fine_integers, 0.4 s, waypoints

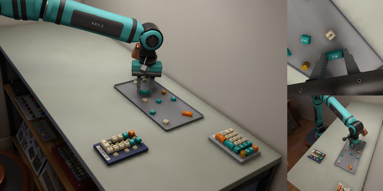R 721 -219 28, 0 0 -100, -90 43 0, 36. Camera 138 -1164 658, 45 73 -51, 87 -48 8
72129,-21859,2822,-16796,26530,39,3571

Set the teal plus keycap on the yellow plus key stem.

68626,-26406,7010,-10907,29466,9,4
